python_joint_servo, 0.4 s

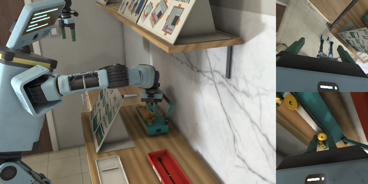R joints 126 47 -123 75 -74 71 165, 578 -393 94, 0 0 -100, 60 -80 0, 31. L joints 148 35 -85 87 -61 115 -120, 451 192 455, 0 0 -100, 0 -100 0, 110. Torso joints 439. Base. Camera -401 -1426 799, 60 70 -38, 74 -67 -5
right.servo_j([2.206, 0.823, -2.143, 1.306, -1.296, 1.232, 2.881])
right.gripper.move(0.031)
left.servo_j([2.576, 0.602, -1.487, 1.513, -1.058, 2.000, -2.095])
left.gripper.move(0.110)
torso.move(0.439)
base.move(0.000, 0.000, 0.000)

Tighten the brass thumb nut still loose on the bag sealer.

right.servo_j([2.218, 0.820, -2.156, 1.306, -1.284, 1.234, 2.627])
left.servo_j([2.573, 0.603, -1.488, 1.516, -1.059, 1.998, -2.095])
torso.move(0.440)
